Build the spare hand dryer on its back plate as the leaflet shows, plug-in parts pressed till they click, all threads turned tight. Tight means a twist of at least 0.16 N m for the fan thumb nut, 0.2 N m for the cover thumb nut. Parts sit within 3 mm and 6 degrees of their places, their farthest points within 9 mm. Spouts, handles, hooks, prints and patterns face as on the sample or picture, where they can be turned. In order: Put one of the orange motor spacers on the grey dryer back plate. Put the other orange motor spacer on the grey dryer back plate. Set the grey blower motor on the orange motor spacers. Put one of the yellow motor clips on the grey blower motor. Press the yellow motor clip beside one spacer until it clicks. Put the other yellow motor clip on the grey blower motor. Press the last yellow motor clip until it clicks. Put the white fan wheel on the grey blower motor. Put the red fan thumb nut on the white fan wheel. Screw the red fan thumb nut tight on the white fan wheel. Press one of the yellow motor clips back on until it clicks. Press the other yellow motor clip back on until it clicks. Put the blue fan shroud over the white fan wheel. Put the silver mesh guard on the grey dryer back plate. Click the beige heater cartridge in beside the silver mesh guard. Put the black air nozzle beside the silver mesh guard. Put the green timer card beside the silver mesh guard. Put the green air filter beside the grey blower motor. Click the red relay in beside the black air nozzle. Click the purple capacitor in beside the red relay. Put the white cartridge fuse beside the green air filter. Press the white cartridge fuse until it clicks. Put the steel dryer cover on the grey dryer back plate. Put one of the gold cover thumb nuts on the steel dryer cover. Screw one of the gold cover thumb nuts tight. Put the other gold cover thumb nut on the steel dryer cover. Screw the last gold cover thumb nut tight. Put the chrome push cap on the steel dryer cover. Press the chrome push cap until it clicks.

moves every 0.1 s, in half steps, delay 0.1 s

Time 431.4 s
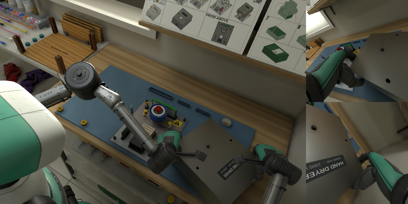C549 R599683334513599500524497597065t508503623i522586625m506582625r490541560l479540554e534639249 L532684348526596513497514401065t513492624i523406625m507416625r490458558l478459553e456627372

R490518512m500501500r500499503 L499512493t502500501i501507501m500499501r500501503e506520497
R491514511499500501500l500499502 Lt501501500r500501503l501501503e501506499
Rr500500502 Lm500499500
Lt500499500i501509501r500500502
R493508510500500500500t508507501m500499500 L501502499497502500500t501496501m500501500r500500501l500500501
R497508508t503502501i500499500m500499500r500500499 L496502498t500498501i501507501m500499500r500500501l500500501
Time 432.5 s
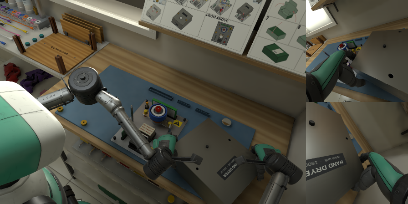C549 R601685336512599500523498597071t506501623i523589625m506585625r490541562l478539557e534640253 L528685347527596513498514401076t515498624i524407626m507407625r490459565l479461559e455632375

R511476500t505497501m500508500r500500502l500500501 L486476500
R507458499t506501501i501503500l500500502 L493458498
R501442499t506503501r500500502 L497444500
R500438500r500500502 L500440500e494462494
R499448501l501500501 L499448501e495458491
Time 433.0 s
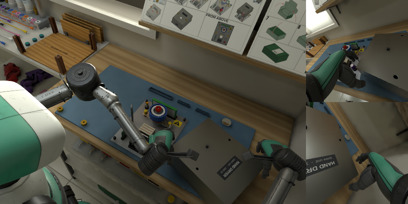C549 R603676336512599500523497597079t513499624i523593625m507593625r490541565l478539559e534637256 L525676347527596512498514401077t515499624i524407625m507407625r490460566l478461559e454626376

R499464501t501501500 L500464500e496476496
R500480500 L500482500e499492499
L500494500
Rt501500500
hold
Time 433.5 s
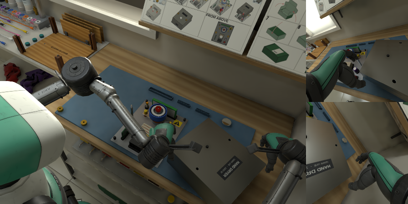C549 R603670336512599500523497597077t515501624i524593625m507593625r490541566l479539559e534635257 L526670347526596513498514401077t515499624i524407625m507407625r490460566l478461559e453623376

Rt501504500i500497500m500497500 L500498500500502500500t500495500i500502500m500503500
R499500499t500507500i500495500m500495500 L507498507501508501500t500494500i500505500m500505500
R499500499500502500500i500495500 L517500515501516501500
R493500493500508500500t500502500i500499500m500499500 L525500523503526503500i500505500m500505500
R486498485503516500500t501513500i500494500m500494499r500500499l500500499 L532500531503534503500t500494500i500502500m500503500
R477498475506528500500t500501500i500498500m500498500r500499500l500500501 L534498533503538503500t501484499i500507500m500507499r500499498l500500498
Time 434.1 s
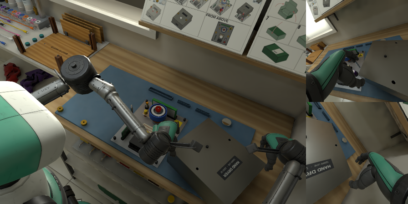C549 R603670335512599499527497596067t515507624i523589625m506589625r490541566l479539559e534635252 L530670351526596510484515402065t515493624i524413625m507413625r490460566l478461559e451622380

R468498469506534500500t500509500i500495500m500495500r500500499l500500499e491490426 L535498531503540503500t500500501i500501500m500501500r500500501l500501500
R463498466507538502500t499494500i500501500m500501500r500500501l500500501 L535498531503540503500t500504500m500499500r500500501
R464496468508538500500m500501500 L536498532503538503500
R466502467507538502500t500494500 L534502533501538504500t500504500
R467498468507538502500 L537500534503538503500
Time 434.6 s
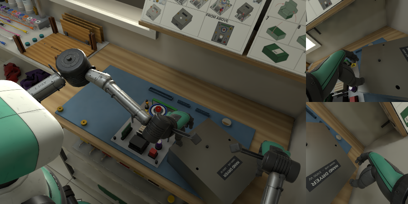C549 R594669327512599502555491583062t515509624i523586625m506586625r490540566l479539560e531634234 L539670359525597504451516414062t515492624i524414625m507414625r490460566l478461559e445623387

R467498468507540502500 L537498534503538503500
R465498469506538500500 L535498531503540503500e487506518
R464498468506538500500 L535498531501540501500
R466498467506538503500e487498469 L536498532501538501500
R467498468507538502500 L537498534503538503500
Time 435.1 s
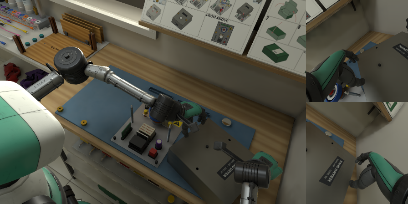C549 R585669319513599503580487558064t515507624i523586625m507586625r490540566l479539560e527634224 L548670367522598498424516437064t515493625i524414625m507414625r490460566l478462559e442626392

R467498468507538502500 L536498532503538503500
R465500469506540503500 L537498531503538503500
R467498468506540503500 L537498531501538501500
R467498468506538500500 L537498531503538503500
R466498467506538500500 L535498531503538503500
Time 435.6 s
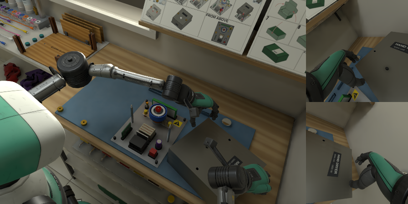C549 R577669311513599505595486526064t515507624i523586625m507586625r490540566l479539560e524635219 L558670375517598494407514467064t515493625i524414625m507414625r490460566l478462559e445632391

R464500468506538503500 L529500525503532503500
R465500469506536503500 L522500518501524501500
R472500474504530502500 L511500509
R479498481503524500500 L504498504501504499500
R488500490501514501500
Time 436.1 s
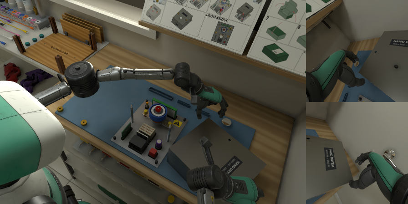C549 R569669303515599506599485495064t515507624i523586625m507586625r490540566l479539560e523636217 L563670380513599492401512488064t515493625i524414625m507414625r490460566l478462559e449635386

hold
L499500499
hold
hold
hold
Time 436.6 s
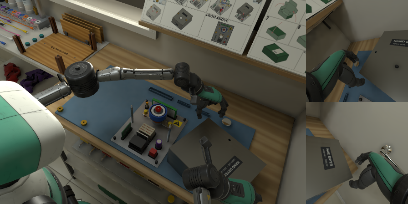C549 R568669302515599506599486491064t515507624i523586625m507586625r490540566l479539560e523636217 L563670380513599492401512488064t515493625i524414625m507414625r490460566l478462559e449635386

hold
R499510501 L500510503
R497522503 L500522506
R497536503 L500536506
R498542504 L500544503e497514506
R500546503e500504497 L500548500
R500546503 L499546499
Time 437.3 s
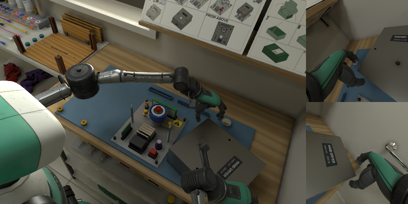C549 R567677303514599506599486491064t515507624i523586625m507586625r490540566l479539560e524637218 L564678381513599492401512488064t515493625i524414625m507414625r490460566l478462559e449638387

R500538506 L499540493
R498528510 L499530490
R501514516 L498516483
R501504518 L498504480
R501498521 L498498480
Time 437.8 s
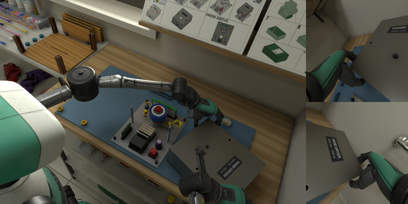C549 R568685305514599506599486491065t514506624i523586625m507586625r490540566l479539560e525638220 L563686378513599492401512488064t514493625i524414625m507414625r490460566l478462559e449641387

R501498518 L499498482
R501498516t505502501 L499500484497500500500t504499500
Rt507504501i502497500 Lt505498500m500501500
Rt508506501i502498500m500499500 Lt506490500i501506500m500505499r500500498l501499499
Rt507516500i502493500m500494499r500500498l500500498 Lt506481499i501511500m499509499r500500497l501499497
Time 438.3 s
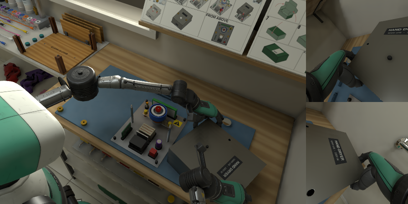C549 R568685307514599505599486491069t509503624i521589625m507586625r490540566l479539560e526637222 L563686377513599492402512487066t510494624i522411625m507414625r490460566l478461559e448641388

Rt507530498i501486500m499487498r500500497 L502498490t506479499i500512500m499509499
R498492513t508540494i501479499m499483497l501500497 L502492487t507486500i501509500m500503500r500500497l501500497
R500484514t508530497i501482500m500491499r500500497l501501497 L500484483500502500500t507492500i501507500m500499500r500500497l501500498
R498472513t508518499i501487500m500499500r500500497 L500474483t508495500i501506500m501497500l500500498
R497464511t510509500i502490500m501503500l501500498 L501466480t508497501i502505501m500497501r500500497l500500498
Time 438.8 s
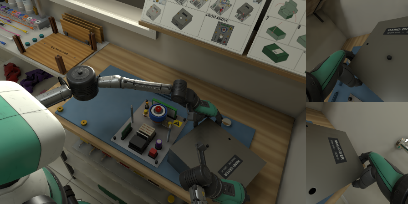C549 R568684308514599505599487490056t506512624i522590625m506576624r490540563l479540556e527637223 L563685377513599493402512487060t509491624i521411625m506420625r490460562l479461555e448640388

R495466510t510506501i502492501m501504501r500500497l500500498 L501466480t509497501i502504501m500497501l500499498
R495472510t510503501i502493501m501505501l500500498 L499472482t509498501i502503500r500499499l500499499
Rt511502501i501494501m500504501r500500497l500500498 Lt510495501i502504500m500499500r499498500l500499500
Rt511501500i501495500m500504500r499501498l500501498 Lt511490501i502507500m500502499l500500501
R496492507t510501500r499502499l500501500 Lt512482500i501510500m500505499
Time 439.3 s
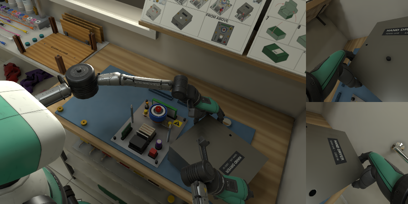C549 R568679308514599505599487490063t508509624i521591625m506582625r491540559l479540553e527636223 L563680377513599493402512487066t507495624i521410625m506416625r490459560l479459554e448639388

Rm500501500r499501501 Lt511475498i501514500m500509498r500499498l500500499
R496488507t508504501i502494501 L500490483m500507499l500499498
R495478510t507504501r500500501 L500478483t511482499i501512500m500503499r500499497
R495466513t507503501i502495501m500501500r500500501l500499501 L502464482t512488500i501509500m500501500l500499498
R495448513t507505501i502492501m500499500e503480509 L501448480t512491500i501507500m500499500r500499498
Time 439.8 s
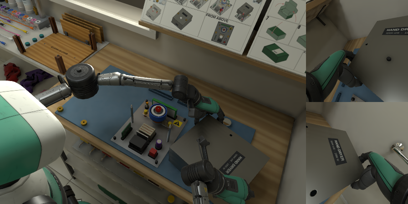C549 R568677308514599505599487490066t509506624i521592625m506584625r490541559l478541554e527635224 L563678377513599493402512487062t508492624i522410625m506420624r490458557l478459552e448638387

R495434510t508512500i502488500m500496499e501476507 L499434482t512493501i501506501m500498501
R494422508t508522499i503483500m500491499r500501499l501500499 L499422482t511495501i501505501m500497501r500500501l501500500
R494418508t509533496i502478499m500488497r500501498l501501498 L499418482t510496501r500501502l501501502e508458482
R495416510501496499500t508528497i502482500m500492498r500501497 L499416482t511494501r500501503
R495416513500492497500t508519499i502486500m500497499l500501498 L493416484497498500500t512488501i502508500m500502499
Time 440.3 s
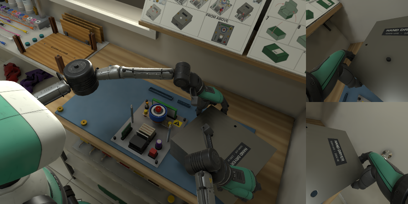C549 R568661309514599505599487490061t508509624i521591625m506579624r490542559l479541553e527630225 L563662376513599493402512487066t507495624i521410626m506417625r490458558l479459552e449629385

R494426522500482497500t509512500i502489500m500499500r500501498 L469426491497488500500t512479500i502512500m500506499
R496436534501470499500t509508500i503490500m500501500r500501498l500501499 L443438499499476501500t513468496i501518499m500511497r500500499
R493458545501462499500t508505501i503491501m500502501 L424458501500466500500t513468496i501519499m500510498r500499498l500499499
R493474551501458499500t508504501i503492501m500503501 L416474502500462500500t513473497i501516499m500507498l500499498e435460548
R491486555501456499500t508503501i503493501m500503501r500499501l501499501e503494509 L415486498497462500500t508481499i502513500m500504500r500499498e437464538
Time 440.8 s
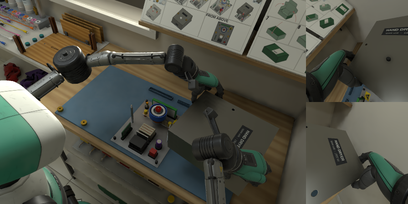C549 R569647314512599507599487509064t508508624i521593625m506582625r490543556l478542551e527627227 L551648380515599496406513468061t507492624i521410625m506420624r490458558l478459553e437620394

R493490556501456499500t508502501m501502500r500499503l501499502 L417490496497462500500t508486500i502510500m501501500e445470530
R490490559501456499500t508506501i503490501m501499500 L420490494499462501500t508490500i502508500m501499500e453472520
R487494562501456499500t509512500i503485501m500495499 L420492494499462501500t509493500i502507500m501498500e459474514
R486492566503456497500t509524498i502480500m500490498 L424490492500462500500t509495501i502506501e463476510
R481492567503456497500t509535495i502475499m500486497r500500499l500500499 L425490491500462500500t509496501m500498500r500501501l500501501e472478505
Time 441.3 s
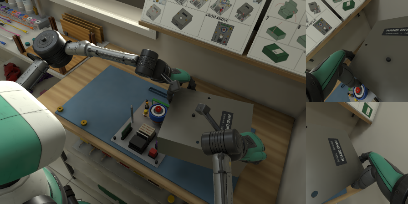C549 R569647326509599511591487540065t508507624i520592625m506582625r490542559l479541553e528627230 L531648382515599500421512440064t506493623i521409625m506418625r490457557l478458551e426615400

R478494570503456500500t509531496i502480500m500490498r500501498 L428492488499462501500t509496501i503505500r500501502l501501502e476478501
R477492572503456500500t509522498i502484500m500495499l500501498 L431492488499462501500t509494501i503505500r500501503l501501503e480476497
R474490574503456500500t510513499i502488500m500499499r500501498 L434492486500460500500t510486501i502509500m500503500
R471490574503456500500t510508500i502490500m500502500 L437490486500460500500t510477499i502514500m500508499l500500501
R468490577503456500500t510505500i502491500m500503500 L441490484500460500500t510472498i502516500m500509498r500499498l500499499
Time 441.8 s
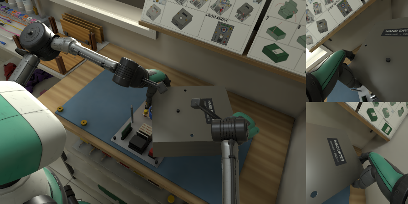C549 R566646344504599514568488572060t507510624i522592625m506579624r490543557l478542551e531627241 L510648381515599506450513414066t505494623i521409625m506418625r490458560l479460554e417609401

R465492577503456500500t510504501i502492501m500504501 L444490484499460501500t510476499i502515500m500506499l500499498
R461492578503456500500t510502501i502493501m500504501r500500501l500499501e506494558 L447492482500462503500t510483500i502512500m500503499e499464479
R458492578503456500500t509501501i502494501r500499502l500499502 L450492482500462500500t510488501i501509501m500501501r499499498l500500498e492446469
R454490579504456499500i502495500r500499503l501499503 L452490482501460499500t510492501i502508500m500499500e490438460
R451490579503456500500t509506500i502491500m500499499 L455490482500460500500t510494501i502507500m500498500e494442456
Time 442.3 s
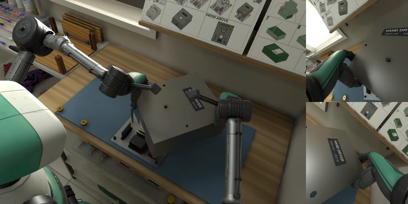C549 R560646363498599514538487592066t508507624i521592625m506584625r490542558l478541552e533626257 L495647378512599510483512402064t505493623i522409625m506419625r490457557l478459552e415600396

R448492579503458500500t509513500i502488500m500495499 L459492483500460500500t510495501i502506500r500501501l500500501e494446453
R447490581503458500500t509521499i502484500m500491498r499500499l500500499 L464490485500460500500t510496501m500498500r500501502e500456459
R443494579503458500500t508518499i502487500m500494499r499501498l500501498 L466492485500460500500r500501503l501501503e505468465
R440490579503456500500t508512500i502490500m500499500r500501497 L469490485500460500500t510493501e505468462
R437494576501456501500t508508501i502491501m500502501l500501498 L473492487500460500500t509488501i502508501m500502500r500501500l501500501e508474465
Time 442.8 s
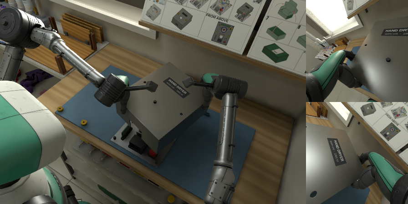C549 R550646383494599513503487599061t508509624i521591625m506579624r490542558l478541553e529627280 L484647374507599514518512402066t505494623i522409625m506416625r490458559l478459553e415589386

R436492572501460501500t508505501i502492501m500504501 L476492489501460499500t509485501i501509501m500504500r500500498l500499499e511484473
R448500552501470501500t508503501i502493501 L485502493500470497500l500499498e509490483
R462508530501480499500t508502500m501503500r500499501l501499501 L493508496499484499500i501510501r500499498e506492486
R480504511t508504501m501501500r500499502l501499502 L501504499499492499500t509488501r500499498l500500498
R487498501501496501500t508509500i502488500m500498499 L504498499t509487500i502511500
